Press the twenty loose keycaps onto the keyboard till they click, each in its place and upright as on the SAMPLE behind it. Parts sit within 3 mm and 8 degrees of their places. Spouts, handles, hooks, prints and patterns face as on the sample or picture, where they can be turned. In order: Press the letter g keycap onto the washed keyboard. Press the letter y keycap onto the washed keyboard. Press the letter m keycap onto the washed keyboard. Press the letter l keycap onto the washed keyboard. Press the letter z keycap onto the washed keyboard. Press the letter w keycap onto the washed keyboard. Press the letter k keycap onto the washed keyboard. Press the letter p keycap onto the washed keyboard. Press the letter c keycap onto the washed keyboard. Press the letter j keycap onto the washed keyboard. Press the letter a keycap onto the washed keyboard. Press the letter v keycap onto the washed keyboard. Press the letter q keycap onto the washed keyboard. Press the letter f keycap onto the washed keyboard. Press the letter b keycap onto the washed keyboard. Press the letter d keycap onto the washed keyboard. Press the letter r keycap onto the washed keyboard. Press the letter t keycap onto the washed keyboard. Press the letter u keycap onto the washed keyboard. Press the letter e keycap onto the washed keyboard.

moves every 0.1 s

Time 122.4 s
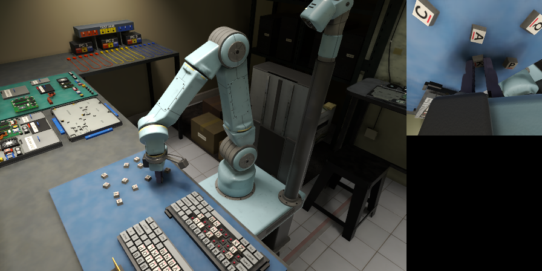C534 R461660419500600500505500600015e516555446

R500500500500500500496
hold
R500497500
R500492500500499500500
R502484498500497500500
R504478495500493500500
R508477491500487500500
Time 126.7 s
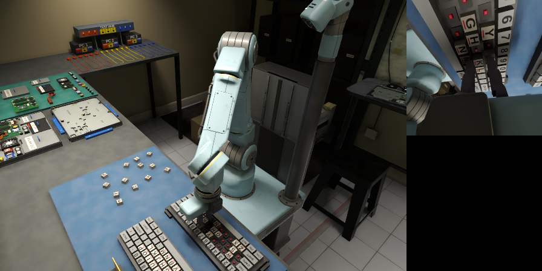C534 R501654375500600500422500438020e522555437

hold
R501500501
R501499501
R500497500
R499496499500500500480
R497497497
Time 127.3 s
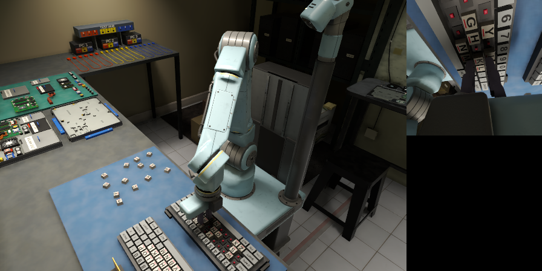C534 R501653375500600500422500438013e523555438

R495500496
R495503497
R498505499
R500509500
R501511500
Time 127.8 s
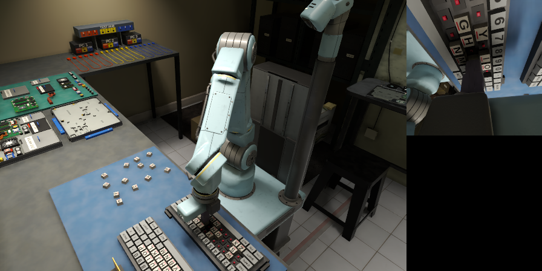C534 R500654374499600500422499438000e521556436

R500512500
hold
hold
R500500500
R500489501500501499518
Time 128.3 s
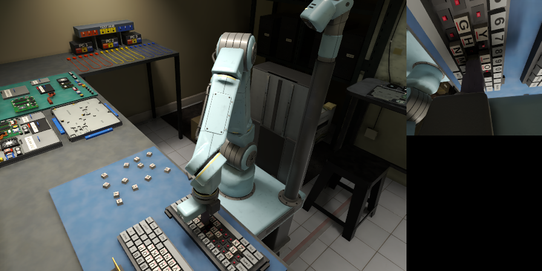C534 R500654374500600500422500438000e521556436

R498487505500503500500
R495492510500505500500
R489497519500510500500
R484498530500516500500
R480499539500521500500
